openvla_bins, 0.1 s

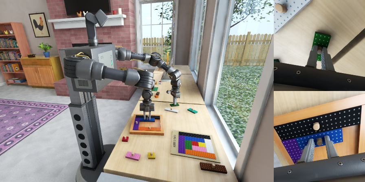R 82 213 1137, 4 93 37, 99 0 -11, 28. L 365 116 1380, 4 93 37, -19 -36 91, 12. Base. Camera 1382, -4 -93 -37

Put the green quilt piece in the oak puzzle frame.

127 123 122 128 129 128 64 122 124 121 128 122 126 0 128 128 128
